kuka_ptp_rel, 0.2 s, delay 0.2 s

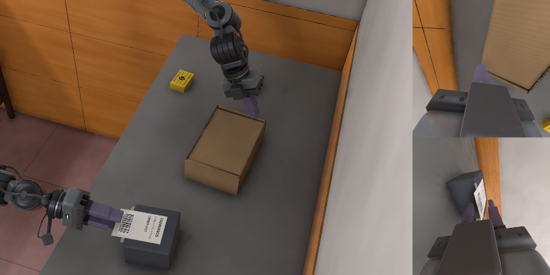R joints 8 50 -79 81 61 -1 -31, 447 -336 81, 98 12 -16, 16 2 99, 32. L joints 46 11 -50 58 -39 -54 -13, 670 81 131, 47 -3 -88, -88 7 -47, 0. Torso joints 548. Camera 787 -932 1092, -16 66 -73, 95 30 6

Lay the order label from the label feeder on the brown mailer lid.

R: PTP_REL {A1 0.14, A2 0.24, A3 -0.04, A4 0.51, A5 -0.44, A6 -0.46, A7 -0.25}
R: GRIP(0.0)
